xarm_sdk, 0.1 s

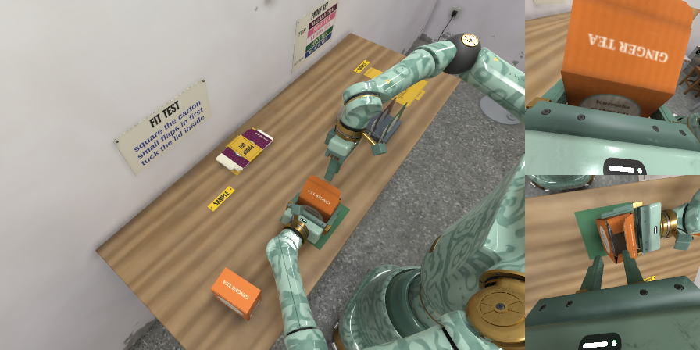R 469 62 183, -4 30 -95, -7 95 30, 33. L 465 97 65, 7 -97 -22, -100 -7 0, 103. Base. Camera 320 523 847, 36 -42 -83, -76 -65 0
right.set_servo_cartesian([468.8, 61.9, 182.5, 162.3, -1.1, -175.6])
right.set_gripper_position(254)
left.set_servo_cartesian([464.8, 96.9, 65.4, 179.8, -77.3, -85.8])
left.set_gripper_position(795)
base.move(0.0, 0.0, 0.0)

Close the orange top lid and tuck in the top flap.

right.set_servo_cartesian([468.8, 61.8, 182.0, 162.3, -1.1, -175.6])
left.set_servo_cartesian([464.4, 94.8, 62.7, 178.1, -75.8, -84.1])
left.set_gripper_position(767)
base.move(-0.1, 0.0, 0.0)
